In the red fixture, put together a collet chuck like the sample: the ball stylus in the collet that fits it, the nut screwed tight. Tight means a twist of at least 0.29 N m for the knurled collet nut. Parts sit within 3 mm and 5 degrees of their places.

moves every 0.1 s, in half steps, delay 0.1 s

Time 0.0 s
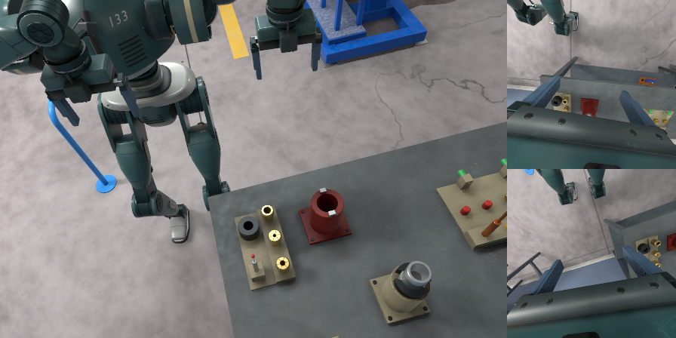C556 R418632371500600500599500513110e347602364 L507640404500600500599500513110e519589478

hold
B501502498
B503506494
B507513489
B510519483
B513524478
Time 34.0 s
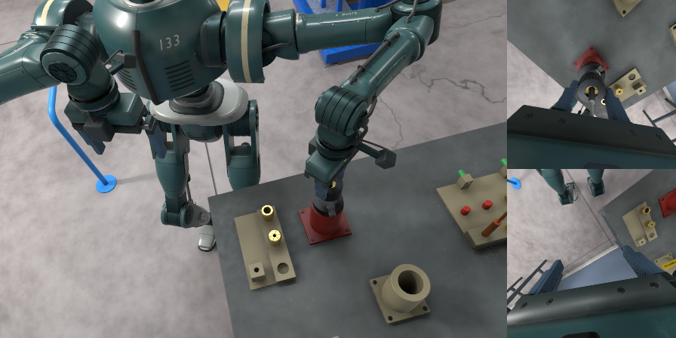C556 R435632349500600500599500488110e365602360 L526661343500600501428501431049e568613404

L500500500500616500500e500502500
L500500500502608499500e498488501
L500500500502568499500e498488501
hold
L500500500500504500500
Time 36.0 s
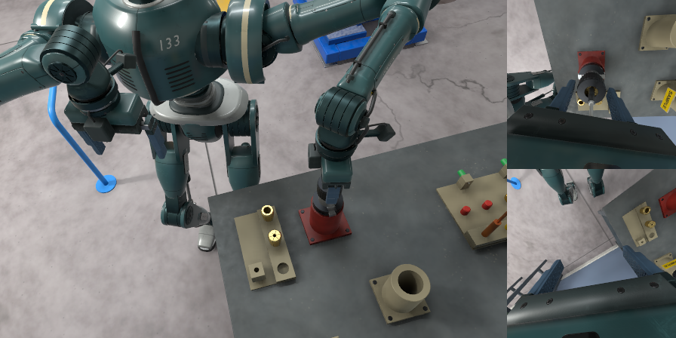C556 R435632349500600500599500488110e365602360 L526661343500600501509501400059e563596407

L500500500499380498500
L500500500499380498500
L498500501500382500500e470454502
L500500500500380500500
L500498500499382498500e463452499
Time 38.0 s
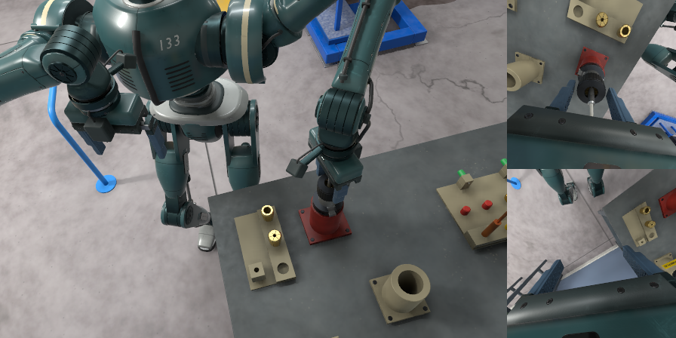C556 R435632349500600500599500488110e365602360 L526661343500600501463499593051e550575407

L500500500500546500500
L500500500500576500500
L500500500501596502495
L500500500501610502500
L500500500501616502500e531546500
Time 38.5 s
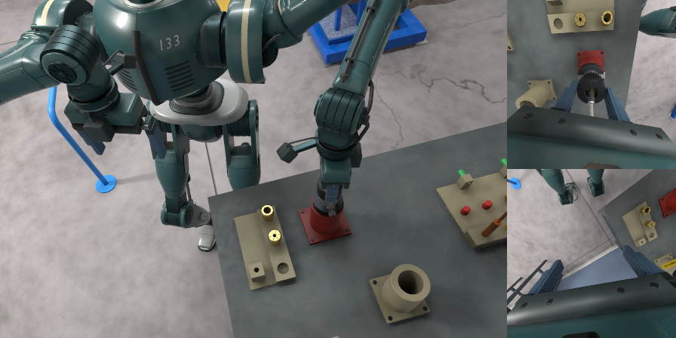C556 R435632349500600500599500488110e365602360 L526661343500600501524499597050e557585408

L500500500501616502500
L499500498500616500500
L499500498500616500500
L499500498501616502500e519540497
L499498498501616502500
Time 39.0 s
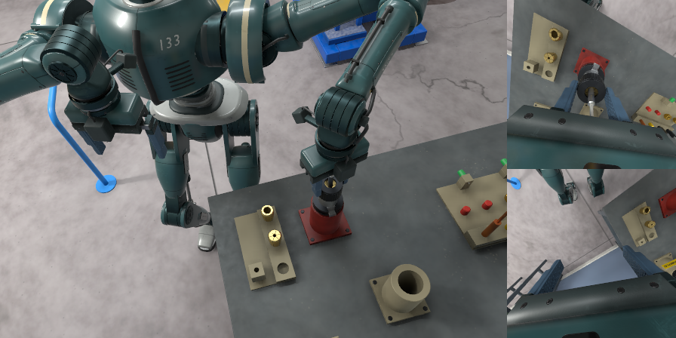C556 R435632349500600500599500488110e365602360 L526661343501600501597499524050e564596407

L499498498501618502500
L499498498499616503500
L499498498499616503500e510532497
L499498498501616502500
L499498498501618502500
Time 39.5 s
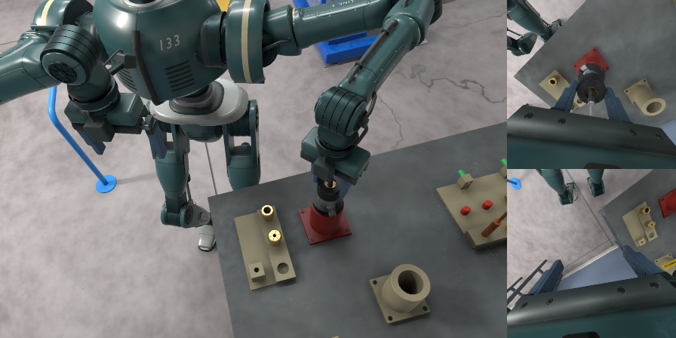C556 R435632349500600500599500488110e365602360 L526661343501600501574500432050e566605406

L499498498501616502500
L499500498501616502500
L499500498501616502500e503516496
L497500499501616502500e498492501
L497500499501616502500
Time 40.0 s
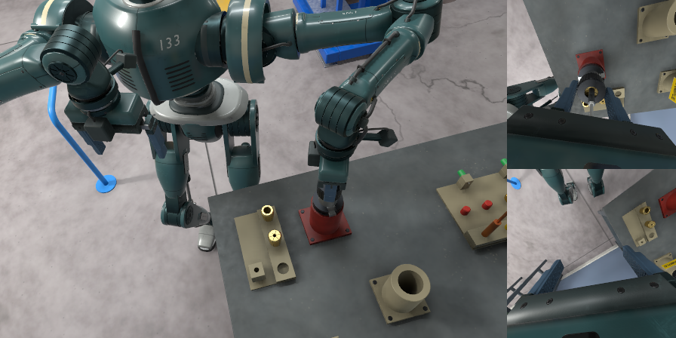C556 R435632349500600500599500488110e365602360 L526661343500600501473501404050e568613404

L498500501501616502500e498494501
L500500500501616502500e498492501
L500500500500618500500
L500500500500610500500e501510497
L500498500500568500500
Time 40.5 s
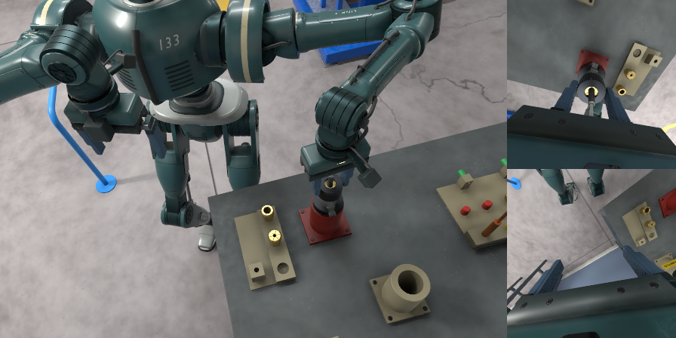C556 R435632349500600500599500488110e364602360 L526662343500600501402500479050e568613405

L500498500500524500500
hold
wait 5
L500496500
hold
hold
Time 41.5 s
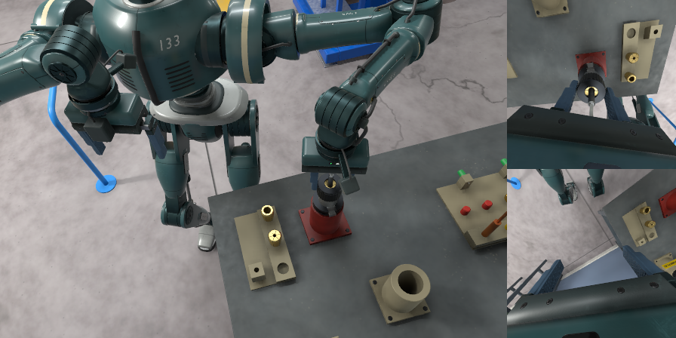C556 R435632349500600500599500488110e365602360 L526662343500600501400500509050e568613404

L500496500500494500510
L500496500500482500500
L499498503500454500500
L499502503500424500500e494472505
L500502500500400500500
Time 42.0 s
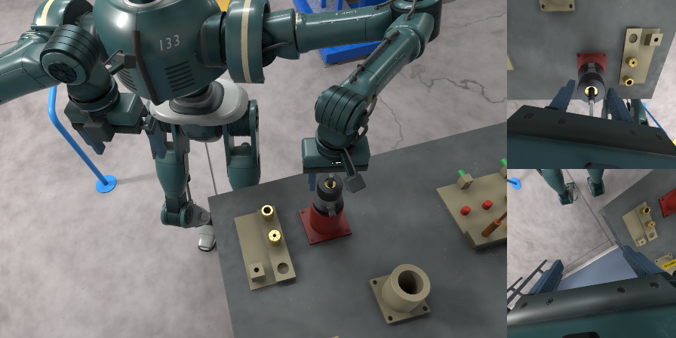C556 R435632349500600500599500488110e365602360 L526661343500600501400500493060e568612405

L500500500500388500500
L500500500500382500500
L500502500500380500500e489462506
L500500500500380500500
L498500501500382500500
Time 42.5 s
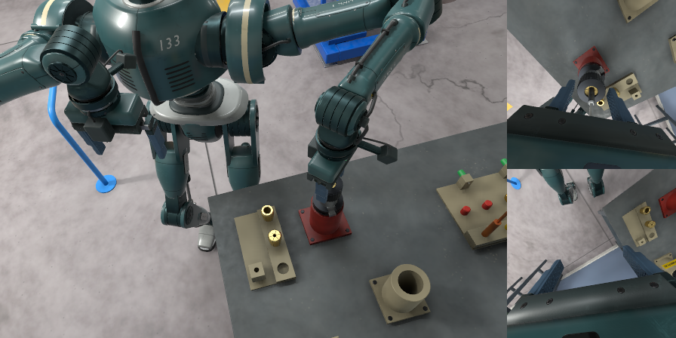C556 R435632349500600500599500488110e365602360 L526661343500600501455501411060e566603406

L500500500500380500500e482456505
L500500500499382498500
L500500500499380498500
L500500500500382500500
L500500500500382500500e474454502
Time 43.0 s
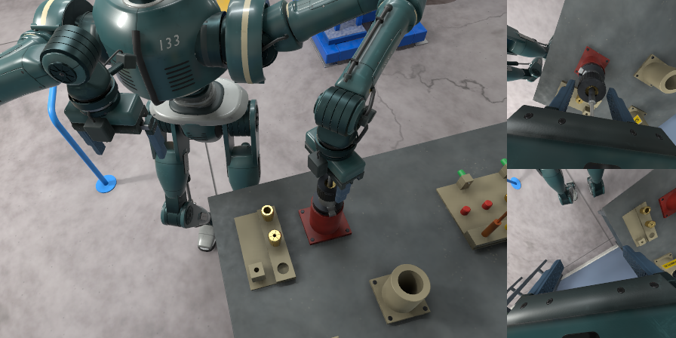C556 R435632349500600500599500488110e365602360 L526661343501600501570500428060e560589408

L500500500500382500500
L499500503500382500500e466450500
L500500500500382500500
L500500500500382500500
L500498500499380498500e477474499
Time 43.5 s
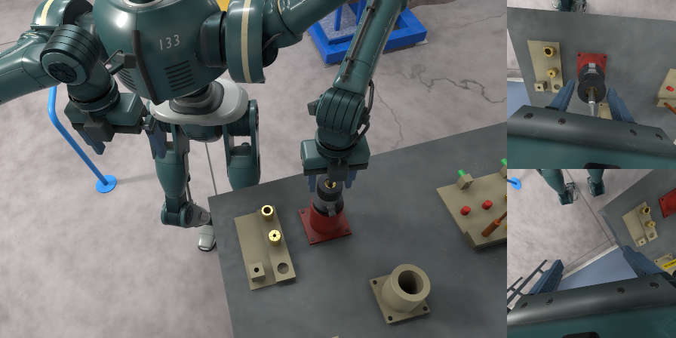C556 R435632349500600500599500488110e365602360 L526661343500600501598500520060e553578407

L500500500499380498500e491492500
L500500500499380498500e503504501
L500500500500380500500e500500500
L500500500500382500500e498496501
L500500500499382498500e498498501
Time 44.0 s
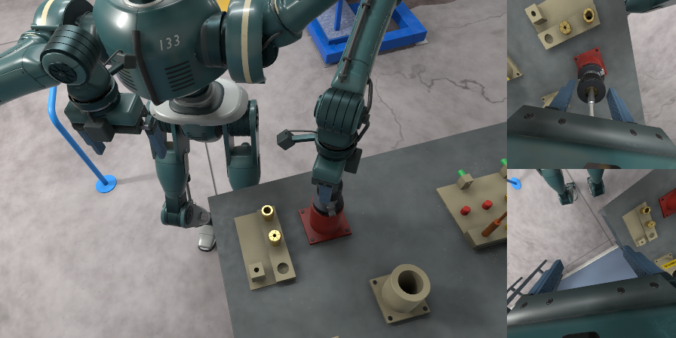C556 R435632349500600500599500488110e365602360 L526661343500600501525499597060e550575407

L500500500499390498500e503502501
L500500500500432500500
L500500500500476500500
hold
L500500500500500500500
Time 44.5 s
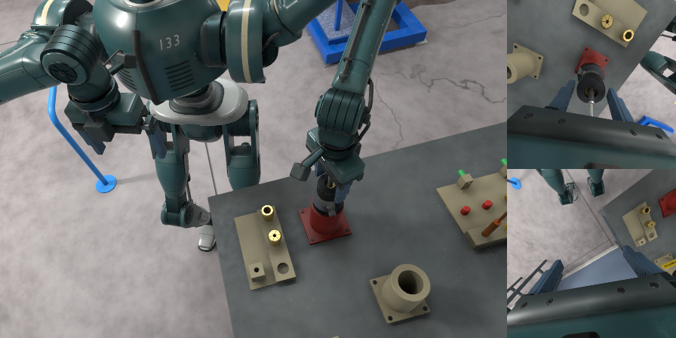C556 R435632349500600500599500488110e365602360 L526661343500600501452499588060e550575407

L500500500500502500485
L500500500500508500500
L500500500500518500500
L501500502500544500500
L500500500501574502500
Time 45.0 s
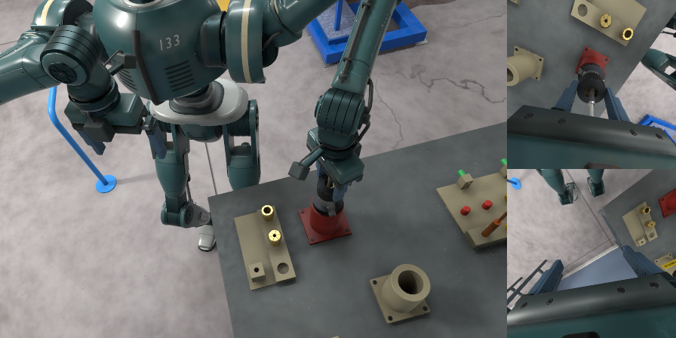C556 R435632349500600500599500488110e365602360 L526661343500600501457499590049e550575407

L500500500501598502500
L500500500501612502500
L500500500501620502500
L500500500501620502500
L500500500500620500500e521542498
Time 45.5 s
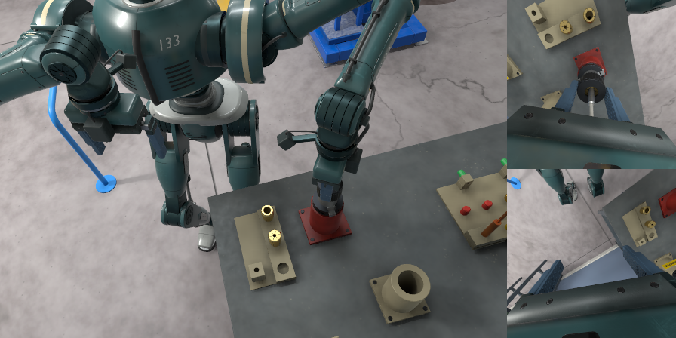C556 R435632349500600500599500488110e364602360 L526661343500600501545499589049e559587408

L500500500500618500500
L499498498501618502500
L499498498501620502500
L499498498501620502500e515540494
L499498498499618503500
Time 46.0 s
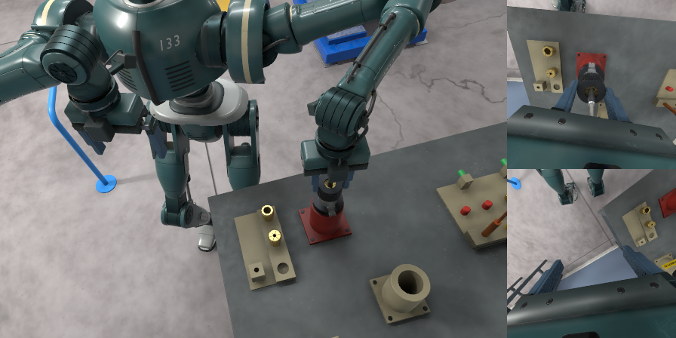C556 R435632349500600500599500488110e365602360 L526661344501600501599499487049e565602406

L499498498499620503500
L499498498501620502500e509532495
L499498498501620502500
L499498498501620502500
L497498499501618502500
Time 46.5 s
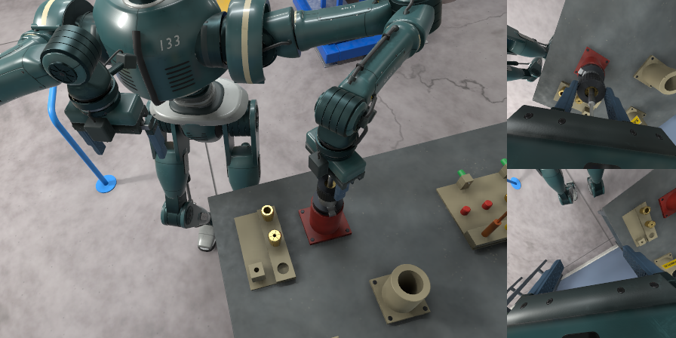C556 R435632349500600500599500488110e365602360 L526661343501600501542501409049e568609405

L497498499501618502500e500498500
L498500501501620502500e499492503
L498500501501620502500e500500500
L498500501503618501500e499496498
L498500501502618499500e499498498
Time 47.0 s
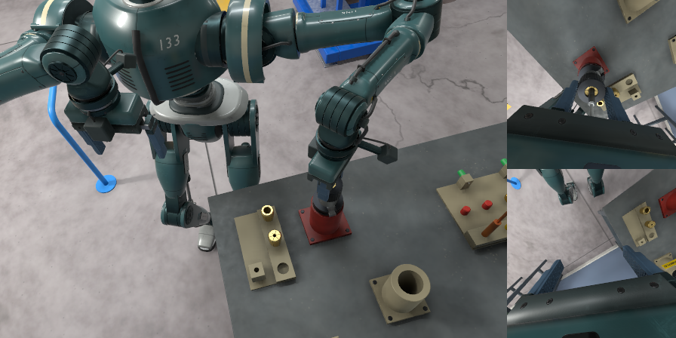C556 R435632349500600500599500488110e365602360 L526662343500600501429500430049e568612405

L498500501500620500500e500502500
L498500501500612500500e498492501
L498498501500570500500
L500498500500524500500
hold
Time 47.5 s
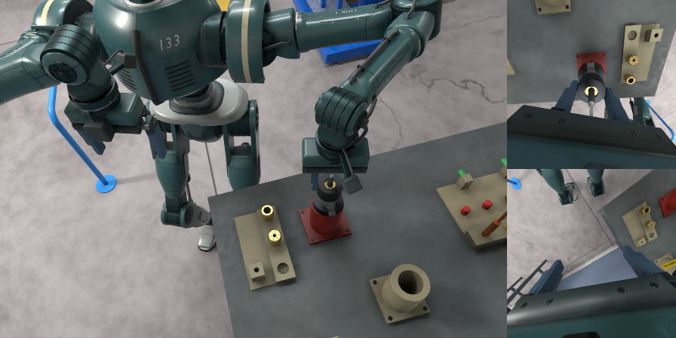C556 R435632349500600500599500488110e365602360 L526662343500600501400500508049e568612405

hold
L500498500500494500510
L500498500500482500500
L500500500500454500500
L498502501500424500500
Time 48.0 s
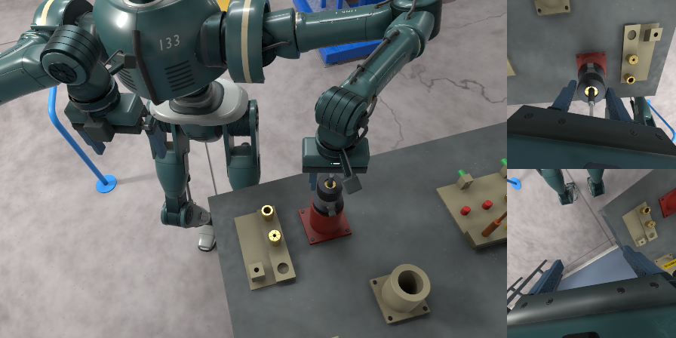C556 R435632349500600500599500488110e365602360 L526661343500600500400500499059e568611405

L501500502502400499500e491464505
L500500500500390500500
L500500500500384500500
L500500500499382498500
L500500500499382498500e487458505
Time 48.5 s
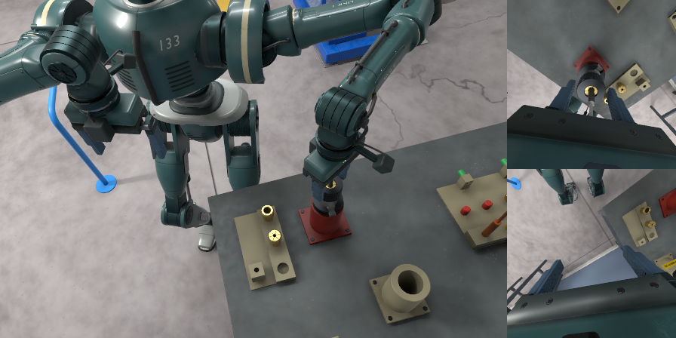C556 R435632349500600500599500488110e365602360 L526662343500600501436501423059e566604406

L498500501500380500500
L500500500500380500500e482456505
L500500500500380500500
L500500500500382500500
L500500500500382500500e474454502
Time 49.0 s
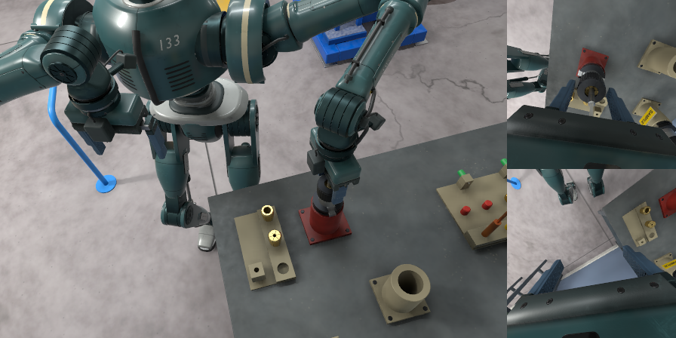C556 R435632349500600500599500488110e365602360 L526662343500600501542501409059e562592407

L500500500499380498500
L501500502499382498500
L500498500500380500500e466452500
L500500500500380500500
L500500500500382500500e471468497
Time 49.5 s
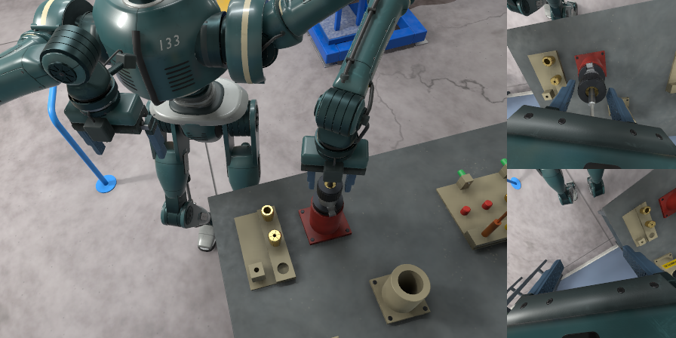C556 R435632349500600500599500488110e365602360 L526661343500600501600500509059e552577407

L500500500500382500500e489488501
L500500500499382498500e500500500
L500500500499380498500e497496499
L500500500499382498500e497496499
L500500500500380500500e501500502
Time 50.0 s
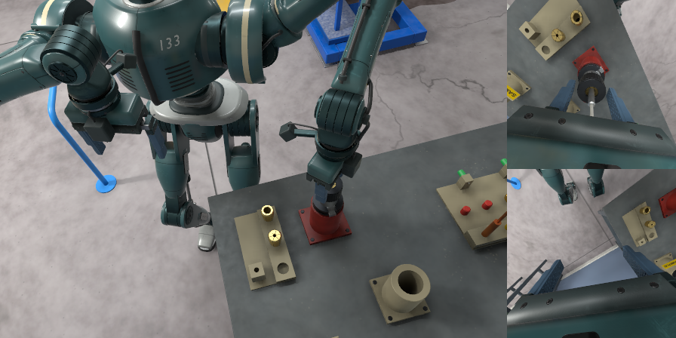C556 R435632349500600500599500488110e365602360 L526661343500600501536499593059e550575407

L500500500500380500500e504504503
L500500500499390498500e494494501
L500500500499430498500
L498500501500474500500
hold
